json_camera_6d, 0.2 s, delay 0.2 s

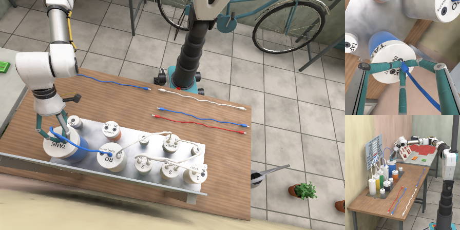R -411 90 683, -13 76 64, -4 64 -77, 9, tips 0 -8 198, 10 7 198, -11 7 199. Base. Camera 909, 13 -38 -92
{"arm": {"position": [-0.411, 0.090, 0.683], "rotation": [0.990, 0.127, 0.059, -0.037, 0.642, -0.766], "gripper": 0.009, "thumb": [0.000, -0.008, 0.198], "index": [0.010, 0.007, 0.198], "middle": [-0.011, 0.007, 0.199]}, "base": [0.000, 0.000, 0.000]}

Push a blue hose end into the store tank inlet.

{"arm": {"position": [-0.411, 0.091, 0.685], "rotation": [0.990, 0.127, 0.058, -0.037, 0.641, -0.766], "gripper": 0.007, "thumb": [0.000, 0.002, 0.195], "index": [-0.014, 0.000, 0.188], "middle": [0.012, -0.005, 0.189]}, "base": [0.000, 0.000, 0.000]}
